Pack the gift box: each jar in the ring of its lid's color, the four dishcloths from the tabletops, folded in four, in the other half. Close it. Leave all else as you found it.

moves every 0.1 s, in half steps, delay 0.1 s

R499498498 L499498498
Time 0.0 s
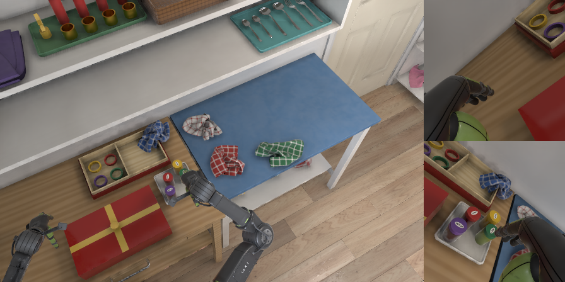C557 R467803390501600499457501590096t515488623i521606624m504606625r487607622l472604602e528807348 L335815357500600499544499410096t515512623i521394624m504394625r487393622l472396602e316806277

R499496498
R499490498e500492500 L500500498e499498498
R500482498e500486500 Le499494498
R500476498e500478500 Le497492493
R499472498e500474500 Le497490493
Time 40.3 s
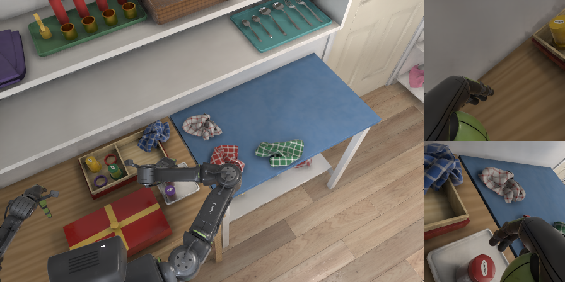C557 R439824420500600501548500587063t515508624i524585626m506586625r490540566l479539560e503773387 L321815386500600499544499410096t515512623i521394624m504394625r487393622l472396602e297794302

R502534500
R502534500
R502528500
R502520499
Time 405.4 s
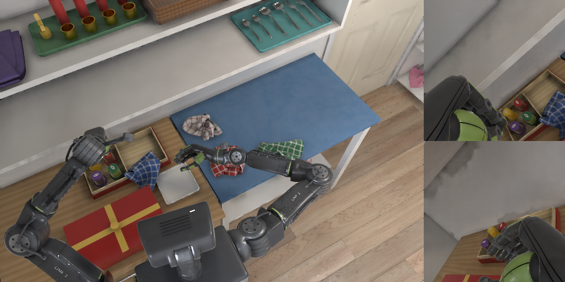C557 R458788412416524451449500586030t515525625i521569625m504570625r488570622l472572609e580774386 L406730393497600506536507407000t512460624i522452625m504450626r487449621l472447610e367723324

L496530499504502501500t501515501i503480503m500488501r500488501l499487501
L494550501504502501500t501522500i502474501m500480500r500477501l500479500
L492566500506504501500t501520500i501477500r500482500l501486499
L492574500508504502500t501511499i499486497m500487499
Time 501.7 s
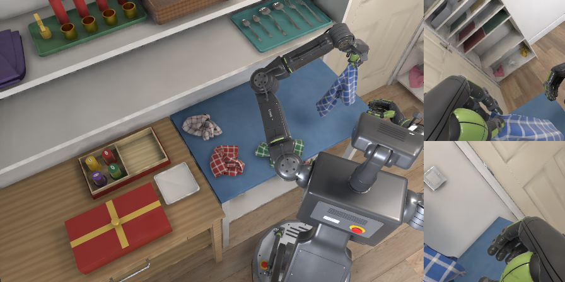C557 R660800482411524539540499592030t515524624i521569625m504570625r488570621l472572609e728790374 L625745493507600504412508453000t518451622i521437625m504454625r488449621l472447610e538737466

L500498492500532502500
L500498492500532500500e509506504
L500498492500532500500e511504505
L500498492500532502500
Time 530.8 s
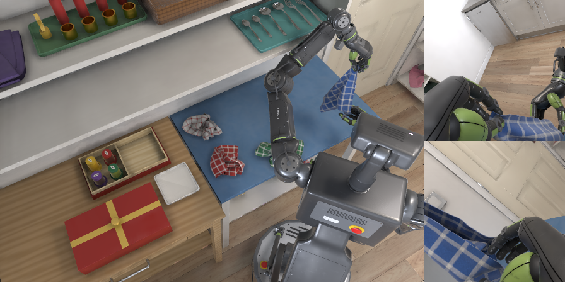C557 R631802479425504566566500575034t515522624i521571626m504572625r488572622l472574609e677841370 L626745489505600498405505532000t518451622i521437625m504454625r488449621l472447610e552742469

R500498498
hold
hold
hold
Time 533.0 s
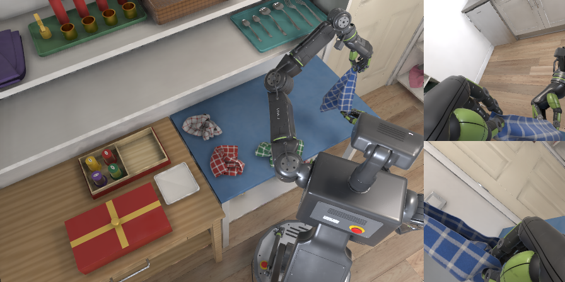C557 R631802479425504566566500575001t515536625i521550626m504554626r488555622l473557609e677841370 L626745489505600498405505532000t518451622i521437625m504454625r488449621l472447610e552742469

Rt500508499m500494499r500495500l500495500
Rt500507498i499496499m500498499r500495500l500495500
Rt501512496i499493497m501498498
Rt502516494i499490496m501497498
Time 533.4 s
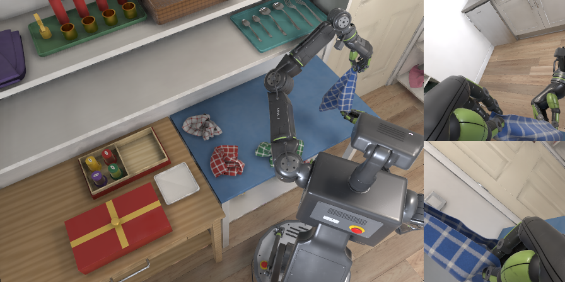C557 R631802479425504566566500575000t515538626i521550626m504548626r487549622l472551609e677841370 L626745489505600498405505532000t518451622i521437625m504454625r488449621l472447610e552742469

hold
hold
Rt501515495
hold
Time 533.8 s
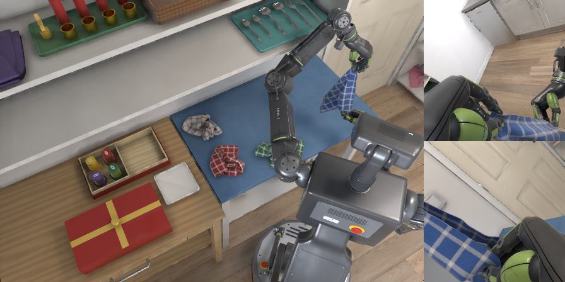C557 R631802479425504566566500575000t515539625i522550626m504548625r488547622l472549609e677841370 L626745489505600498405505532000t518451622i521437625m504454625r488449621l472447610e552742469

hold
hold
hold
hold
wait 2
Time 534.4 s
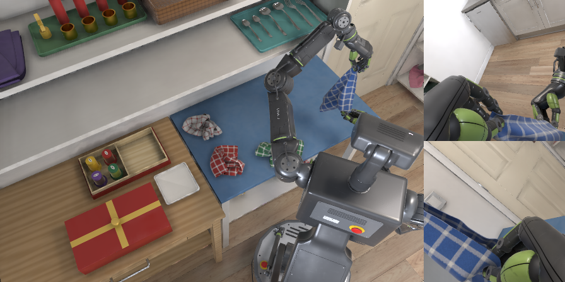C557 R631802479425504566566500575000t515539625i522550626m504548625r488547622l472549609e677841370 L626745489505600498405505532000t518451622i521437625m504454625r488449621l472447610e552742469

hold
hold
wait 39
R505494495497502493500 L499500506500496498500
R511488490493504486500 L499502514501492496500e488500499
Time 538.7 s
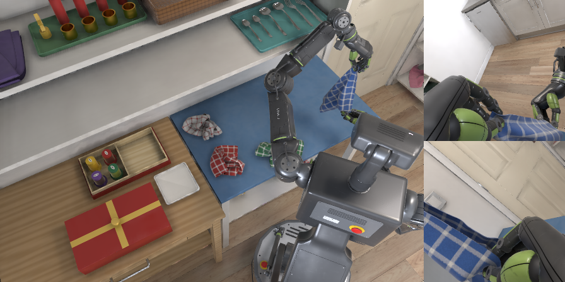C557 R631802479425504566566500575000t515539625i522550626m504548625r488547622l472549609e677841370 L626745489505600499405505532000t518451622i521437625m504454625r488449621l472447610e552742469

R515480489486506480500 L497504522500488492500
R519476488483506476500 L496504528500484490500
R520476486484506472500 L497508530500482490500
R520476486484506472500 L497508530502482490500
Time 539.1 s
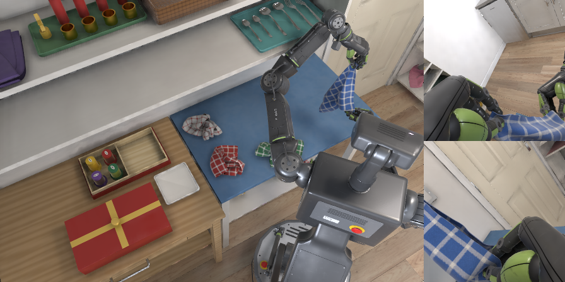C557 R635799477430523568569496572000t515539625i522550626m504548625r488547622l472549609e681838375 L626747495511599499403511522000t518451622i521437625m504454625r488449621l472447610e548743470

R519474488482506471500 L498508528502484492500
R519472490482506471500 L498510528500484490500
R517474490484506472500 L500510527500484490500
R517472490484508472500e519454558 L498512524502482490500
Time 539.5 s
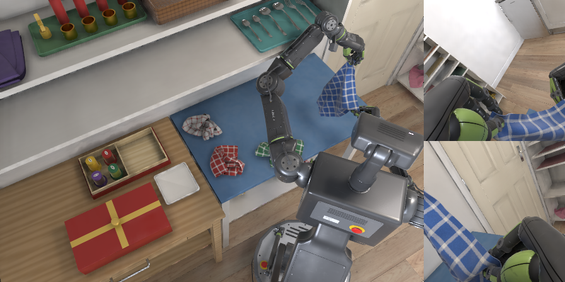C557 R639795476439542567571491570000t515539625i522550626m504548625r488547622l472549609e687831385 L626749501517599501402517511000t518451622i521437625m504454625r488449621l472447610e545746470

R516470491482508471500 L498512524502482490500
R516470493482506471500 L500514525502482490500
R513470495482506473500e517438559 L501514523500484490500
R513470495482506473500e528424556 L501514521500484490500
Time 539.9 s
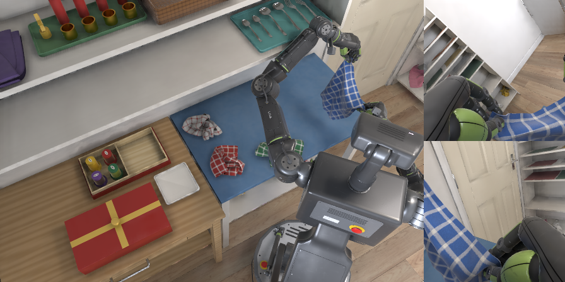C557 R643789474456564563572483568000t515540625i522550626m504548625r488547622l472549609e690821397 L626753508524597506403525497000t518451622i521437625m504454625r488449621l472447610e540750470

R515470495482506471500e531416552 L501514521500484490500
R515470495484506472500e526414545 L504516519502482490500
R513468497484508472500e521412542 L504518519502482490500
R511466498482506471500e522400538 L502516517502484490500
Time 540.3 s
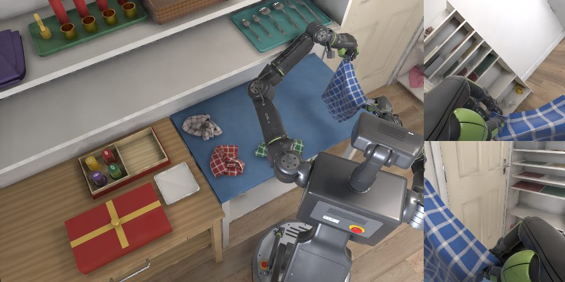C557 R647784473474579556571477566000t515540625i522550626m504548625r488547622l472549609e695804408 L626756514530595510406532485000t518451622i521437625m504454625r488449621l472447610e536754470

R510466500482506471500e539364527 L502518517500484490500
R512468501482506473500e538346515 L502520517500482492500
R514466503482508473500e523356507 L504522519500482492500
R509468504482506471500e503374503 L504520517500484490500e484510496
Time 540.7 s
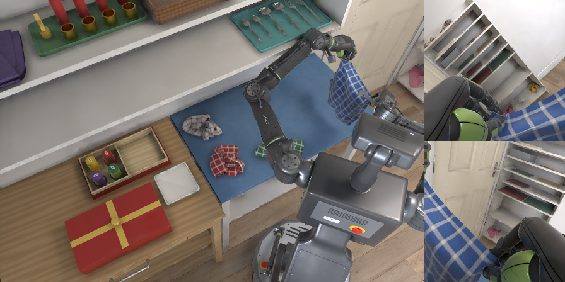C557 R650778473492588547570471566000t515540625i522550626m504548625r488547622l472549609e702777415 L627760517535593513411537475000t518451622i521437625m504454625r488449621l472447610e533758470

R509466504484506472500e489390502 L503522515500482490500e484510496
R507466506484506474500e482404500 L503520513502482490500
R507470504485506476500e478422499 L506520510502486492500
R508472502488504479500e478436497 L506514508502488492500
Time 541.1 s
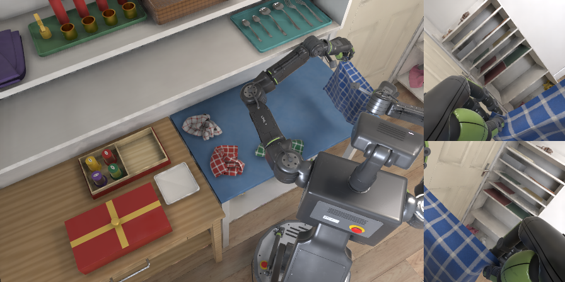C557 R654771475515593534566465566000t515540625i522550626m504548625r488547622l472549609e700753415 L628765522540590519418544463000t518451622i521437625m504454625r488449621l472447610e530760469

R506480499491502486500e482456498 L505508503501490494500
R504486499494502490500e486472499 L504504501501494496500
R502492499497502495500e492486500 L502502499
hold
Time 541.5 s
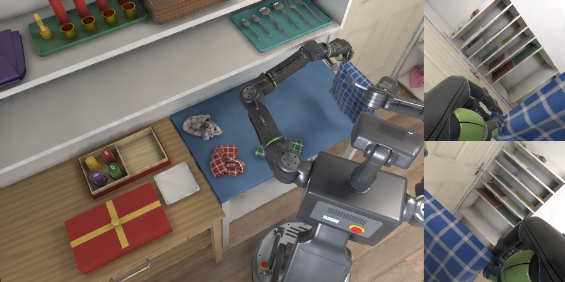C557 R655768475525593528564463567000t515540625i522551626m504548625r488547622l472549609e696742415 L629768523542588522422547459000t518451622i521437625m504454625r488449621l472447610e528762469

hold
hold
hold
hold
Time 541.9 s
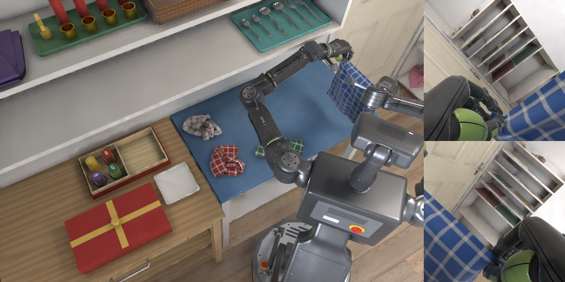C557 R655768475526593527564463567000t515540625i522551626m504548625r488547622l472549609e696741415 L629768524542588522422547459000t518451622i521437625m504454625r488449621l472447610e528762469

L503496497
R503498497
hold
hold
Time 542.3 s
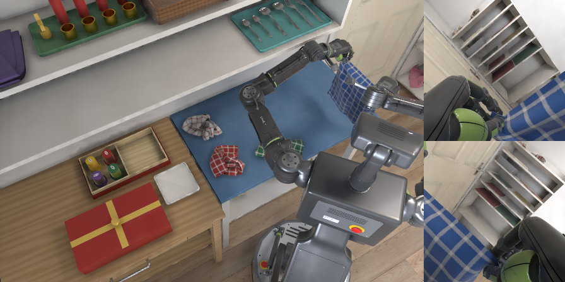C557 R655768475526593527564463567000t515540625i522551626m504548625r488547622l472549609e696741415 L629768524542588522422547459000t518451622i521437625m504454625r488449621l472447610e528762469

hold
hold
hold
hold
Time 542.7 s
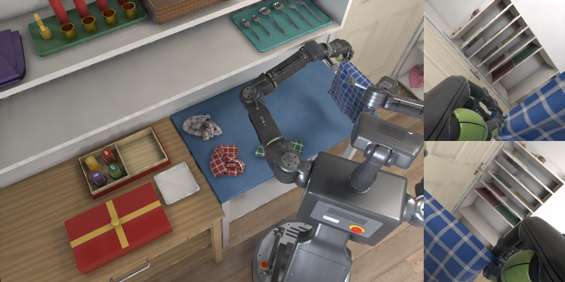C557 R655768475526593527564463567000t515540625i522551626m504548625r488547622l472549609e696741415 L629768523542588522422547459000t518451622i521437625m504454625r488449621l472447610e528762469

hold
hold
hold
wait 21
R510506502e506492493 L512506503500502498500
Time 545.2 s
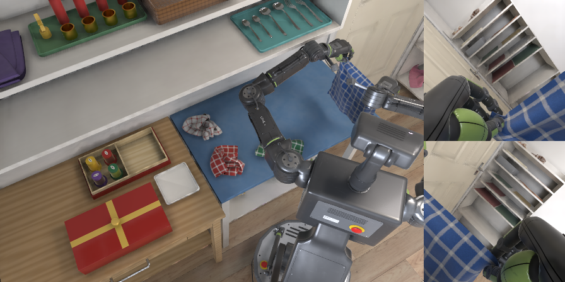C557 R655768475526593527564463567000t515540625i522551626m504548625r488547622l472549609e696741414 L629768523542588522422547459000t518451622i521437625m504454625r488449621l472447610e528762469

R519516508e509486488 L522514509503504495500
R528522513e514486485 L533524516504506491500
R531526515500500500500e514488485 L537528519505508489500
R529530515e511488486 L533530516504508491500
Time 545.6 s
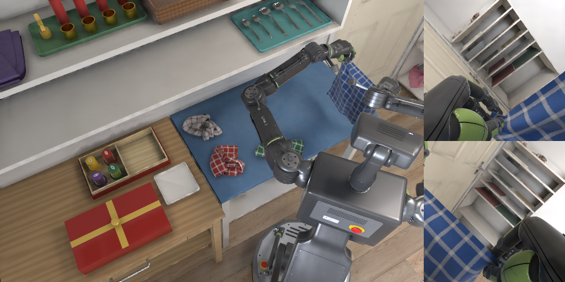C557 R658771477526593527564462567000t515540625i522551626m504548625r488547622l472549609e698739412 L633771526546586522423551462000t518451622i521437625m504454625r488449621l472447610e531765470

R528534513e511492488 L530534513504504493500
R521536507e512506494 L523538507503502495500
R514542503e508518502 L514544503503500497500
R497544495497500503500 L497542495500500500500
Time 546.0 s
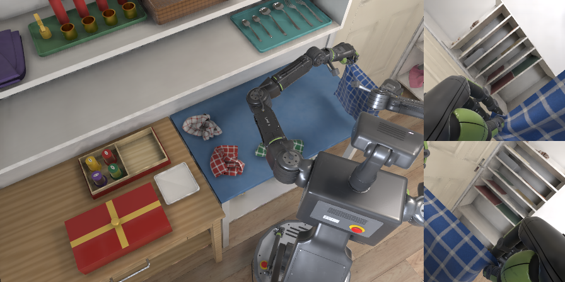C557 R664778481526593527564462567000t515540625i522551626m504548625r488547622l472549609e701738410 L640779530551583523424556466000t518451622i521437625m504454625r488449621l472447610e536771471

R482540488495500505500 L482540488499500504500
R471538483495500503500 L473536483499500506500
R467536482495500503500 L468536480496500507500
R467534482497500505500 L467532482496500509500
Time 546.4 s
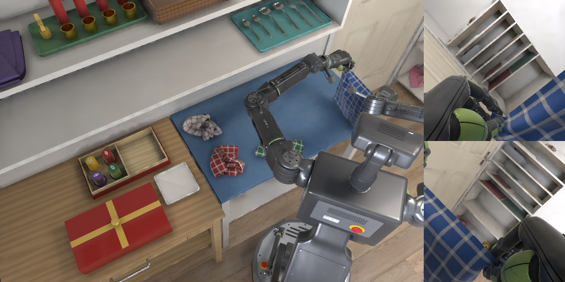C557 R661788479524594525565466568000t515540625i522551626m504548625r488547622l472549609e700743412 L637788528549584522423554466000t518451622i521437625m504454625r488449621l472447610e533775470

R469532483497500505500 L469532483496500509500
R468534480495500503500 L470532481496500509500
R468534480495500503500 L468532480495500511500
R466532480495500505500e480512516 L466530480495500511500
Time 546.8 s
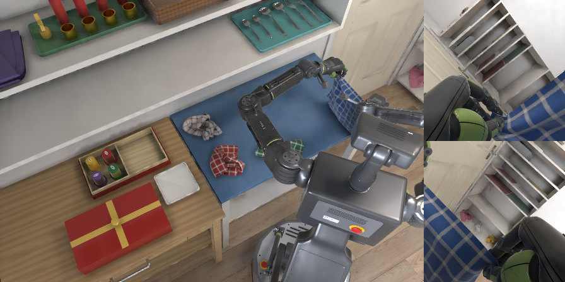C557 R654796476521595522566470569000t515540625i522551626m504548625r488547622l472549609e696747416 L630796525544588520420548464000t518451622i521437625m504454625r488449621l472447610e526776467

R468532480495500505500e476498513 L466532480495500511500
R467530482495500505500e475492513 L468530480495500511500
R465530482495500505500e474502515 L468530480495500513500
R466530480494500507500e476514515 L467528482495500513500
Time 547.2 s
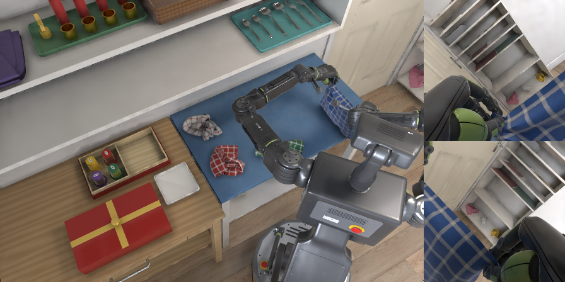C557 R646803472518597518567475570000t515540625i522551626m504548625r488547622l472549609e691747419 L622803521536592517417540462000t518451622i521437625m504454625r488449621l472447610e521777465

R466532480494500507500 L467530482493502513500
R466530480494500507500 L468530480495502513500e483494492
R466530480494500507500 L468530480495500513500
R465528482495500505500 L467528482495498511500
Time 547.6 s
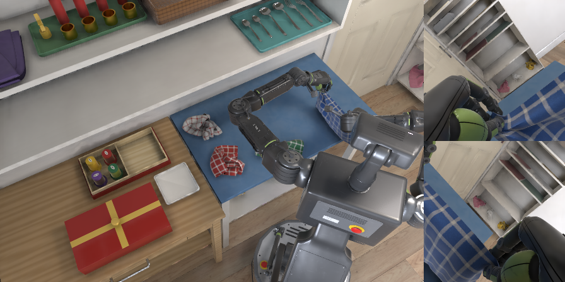C557 R639810469514598515568480571000t515540625i522551626m504548625r488547622l472549609e686751423 L615810518529595513413532461000t518451622i521437625m504454625r488449621l472447610e516776463

R465530482495500505500 L466528480493500513500
R466528480494500507500e481534512 L466528480495500513500
R466528480494500507500e479538512 L468528480495500513500
R467528482495500505500e483548510 L468528480495500513500
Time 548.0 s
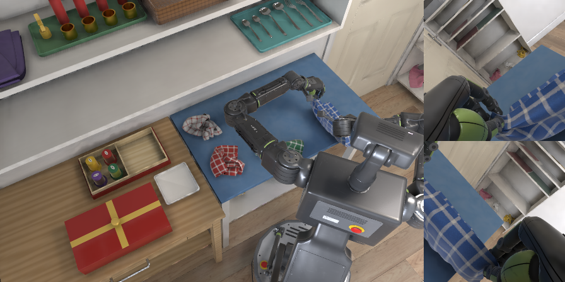C557 R630817464509599510569487572000t515540625i522551626m504548625r488547622l472549609e682757425 L606817513519598508411521460000t518451622i521437625m504454625r488449621l472447610e512776460

R471524483495500505500e484552509 L471524483495500511500
R477518484495500505500 L478518487496500509500
R484514490 L484512490496500507500
R493506494 L494504492
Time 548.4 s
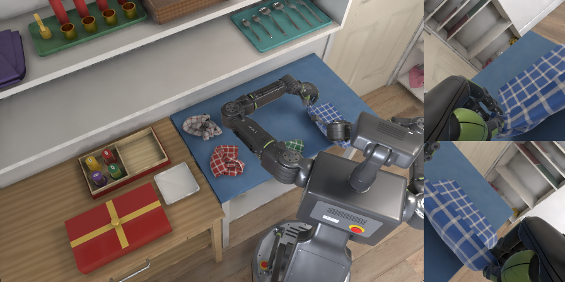C557 R624822461506600506569492572000t515540625i522551626m504548625r488547622l472549609e678766427 L600823510512599505410513459000t518451622i521437625m504454625r488449621l472447610e509775458

R499500496 L499500496
hold
hold
hold
hold
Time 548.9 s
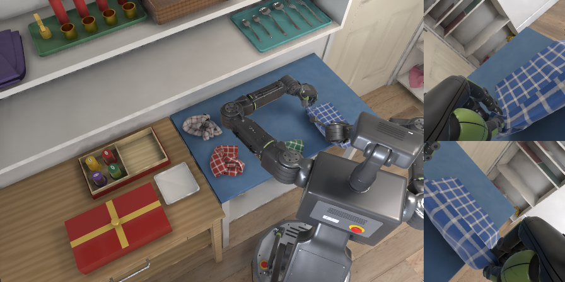C557 R623824460505600505569493572000t515540625i522551626m504548625r488547622l472549609e677767427 L598824509510599504409510459000t518451622i521437625m504454625r488449621l472447610e509775458

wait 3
R514494503497500503500 L514492503500500502500
R526490510495500505500e527480492 L526488510499500506500e512500509
R538488515495500505500e533464489 L538486515498500508500e543496528
R539488517495500505500e536470486 L542488516496500509500
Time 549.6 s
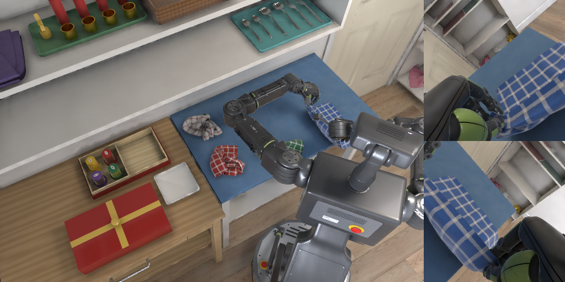C557 R625823462503600503569495572000t515540625i522551626m504548625r488547622l472549609e680765426 L601823511508600504409509459000t518451622i521437625m504454625r488449621l472447610e512775460

R541492518495500505500 L542490516496500507500
R541496518495500505500 L542498516498500508500
R539500517497500505500 L541502518498500510500
R539506517496500507500 L541504518497500512500
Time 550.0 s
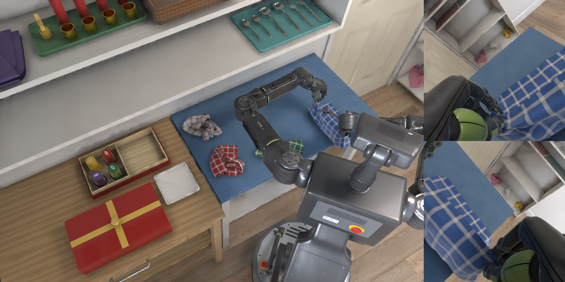C557 R635822466499600499569501572000t515540625i522551626m504548625r488547622l472549609e688761423 L610822515501600500409501459000t518451622i521437625m504454625r488449621l472447610e522775466

R539510517495500505500 L542508516498500510500
R539512517495500505500 L540512515496500509500
R537516517495500505500 L538516515496500509500
R538518515495500505500 L538518515498500508500
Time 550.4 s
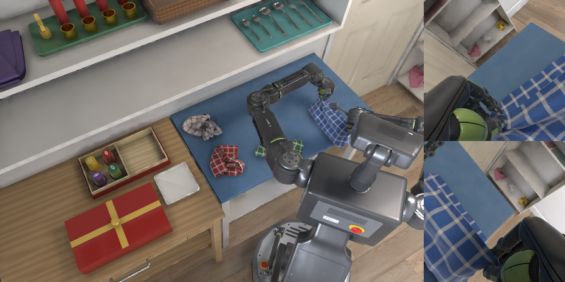C557 R643825470495600495569507572000t515540625i522551626m504548625r488547622l472549609e695763420 L619825519494600496409493459000t518451622i521437625m504454625r488449621l472447610e535775471

R536522514494500507500 L536520512498500508500
R534524514494500507500 L532524512498500508500
R530526513494500507500 L532526512498500508500
R530528513494500507500 L530528511498500510500
